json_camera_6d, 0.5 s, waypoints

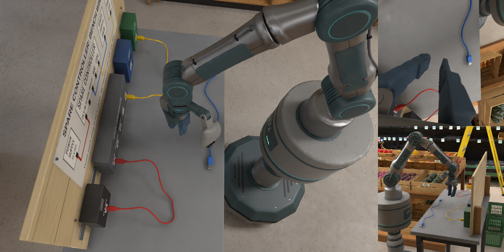R -23 11 933, 3 50 87, 78 53 -33, 25. Base. Camera 1801, 8 -42 -90
{"arm": {"position": [-0.023, 0.011, 0.933], "rotation": [0.620, -0.688, 0.378, 0.784, 0.527, -0.327], "gripper": 0.025}, "base": [0.000, 0.000, 0.000]}

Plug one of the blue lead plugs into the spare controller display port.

{"arm": {"position": [0.077, 0.095, 0.939], "rotation": [0.062, -0.903, 0.425, 0.995, 0.025, -0.093], "gripper": 0.025}, "base": [0.000, 0.000, 0.000]}
